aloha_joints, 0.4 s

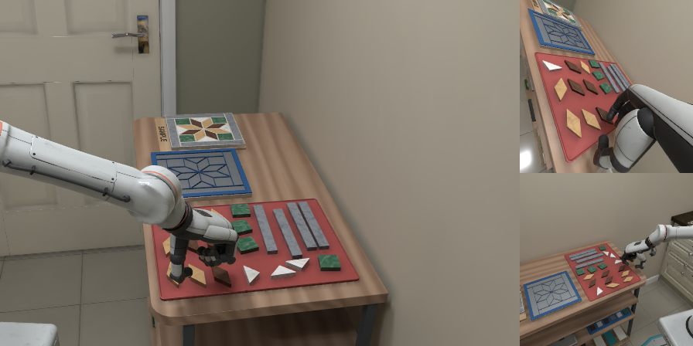R joints -19 -9 127 21 38 -60, 481 228 56, 0 -1 -100, 68 73 -1, 21, tips 24 35 155, 24 94 157, 9 62 105, -14 57 94, -30 55 85. Torso joints 378. Base. Camera 548 -777 891, 4 86 -50, 100 -1 6
[-0.330, -0.159, 2.214, 0.368, 0.660, -1.049, 0.16, 0.024, 0.035, 0.155, 0.024, 0.094, 0.157, 0.009, 0.062, 0.105, -0.014, 0.057, 0.094, -0.030, 0.055, 0.085, 0.378, 0.000, 0.000, 0.000]

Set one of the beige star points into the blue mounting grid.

[-0.382, -0.098, 2.208, 0.491, 0.644, -1.215, 0.13, 0.024, 0.039, 0.155, 0.024, 0.094, 0.156, 0.009, 0.062, 0.106, -0.015, 0.057, 0.094, -0.030, 0.055, 0.085, 0.378, 0.000, 0.000, 0.000]
